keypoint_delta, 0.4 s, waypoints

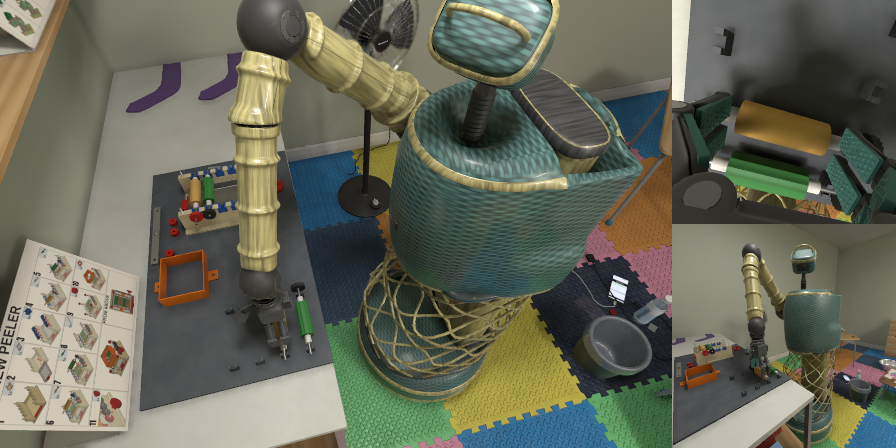R -188 957 391, 1 100 0, -23 0 97, 103. Base. Camera 1012, -3 81 59, 100 4 0

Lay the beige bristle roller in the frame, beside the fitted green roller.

R500506500500500501500500501 B500500500
